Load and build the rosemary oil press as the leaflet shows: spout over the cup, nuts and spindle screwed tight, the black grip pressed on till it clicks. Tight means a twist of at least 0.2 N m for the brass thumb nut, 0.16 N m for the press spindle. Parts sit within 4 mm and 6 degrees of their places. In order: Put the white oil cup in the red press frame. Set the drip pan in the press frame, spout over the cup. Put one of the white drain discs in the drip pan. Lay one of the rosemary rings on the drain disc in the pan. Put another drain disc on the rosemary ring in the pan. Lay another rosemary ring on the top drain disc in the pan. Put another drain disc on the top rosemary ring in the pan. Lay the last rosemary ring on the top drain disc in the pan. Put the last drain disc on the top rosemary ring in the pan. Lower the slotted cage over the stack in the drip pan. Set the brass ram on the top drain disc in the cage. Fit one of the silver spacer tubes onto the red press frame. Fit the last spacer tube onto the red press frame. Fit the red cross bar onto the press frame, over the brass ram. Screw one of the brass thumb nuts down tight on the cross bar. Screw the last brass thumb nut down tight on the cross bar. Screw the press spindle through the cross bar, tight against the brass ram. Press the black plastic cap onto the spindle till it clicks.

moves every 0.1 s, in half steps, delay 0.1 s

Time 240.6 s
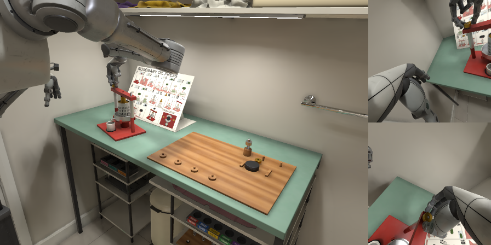C522 R415573552502600500425501566022t516532633i525571635m506570634r489544565e486520468 L357583508500600500516500401104t509510633i525388635m506387635r489387631e306587444

R500496500500394503500
R499496499499392504500
R497498497499392501500t500499500i500499500m501502501r500500507
R497498494499426501500t500508498i500496499m500498500r500500505
R497498494497478500500t501516496i499491498m500494499r500501501
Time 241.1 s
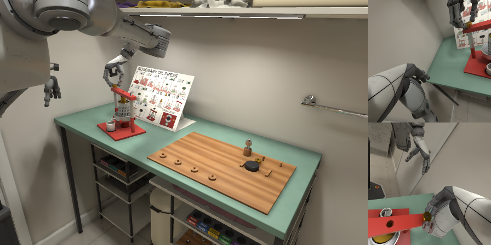C522 R415573553500600501403500478022t516532633i525571635m507570634r489543568e467513480 L357583508500600500516500401104t509510633i525388635m506387635r489387631e306587444

R501500493499536499500t502521493i499490497m499491497r500500497
R503500494499582499500t502520493m500494497r500500497
R503500494500604500500t502521493i499489497m500495498r500500497e595516446
R501500493500608500500t501519494r500500497e578522447
R497500492501606501500t501519494m500494498r500501497e548552449
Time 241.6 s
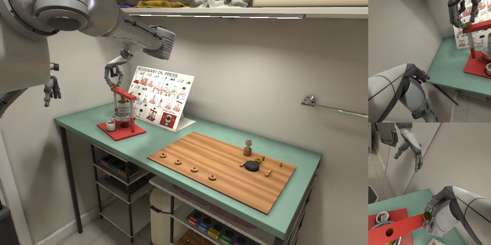C522 R415574553502600500405502531017t516536633i526570635m507567634r489544566e484517471 L358583508500600500516500401104t509510633i525388635m506387635r489387631e306587444

R494500495503606503500t501517495r500501497e520572456
R494500495503606503500t501515495i498489497m500495498r500501497e492578468
R494500495503608500500t501514496i498491498m500497499
R494500497501612499500t501513496i498492498m500498499r500501498
R493500499501612499500t500511497i498493498m500498500
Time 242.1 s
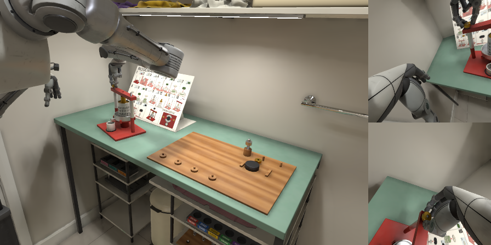C522 R416573552500600499473501596017t516535633i526570635m507567634r489545561e481535464 L358583508500600500516500401104t509510633i525388635m506387635r489387631e306587444

R493500499501584499500t500510497m500499500r500501499
R496500499503540497500t500510497i499494498
Rt500510497
Rt500510498i499495499
R500498497500500500500t501511497
